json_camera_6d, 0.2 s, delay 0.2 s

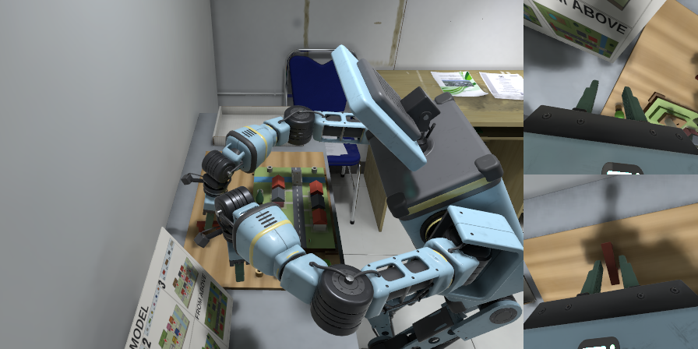R -159 141 1297, -20 79 58, -1 -60 80, 30. L -57 235 1072, 1 80 60, -15 -59 79, 43. Base. Camera 952, -1 -80 -60
{"right": {"position": [-0.159, 0.141, 1.297], "rotation": [-0.980, -0.151, -0.128, -0.012, -0.598, 0.801], "gripper": 0.030}, "left": {"position": [-0.057, 0.235, 1.072], "rotation": [-0.989, 0.094, -0.113, -0.147, -0.593, 0.792], "gripper": 0.043}, "base": [0.000, 0.000, 0.000]}

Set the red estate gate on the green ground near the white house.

{"right": {"position": [-0.159, 0.147, 1.301], "rotation": [-0.980, -0.153, -0.128, -0.012, -0.597, 0.802], "gripper": 0.030}, "left": {"position": [-0.057, 0.235, 1.072], "rotation": [-0.989, 0.094, -0.113, -0.147, -0.593, 0.792], "gripper": 0.043}, "base": [0.000, 0.000, 0.000]}
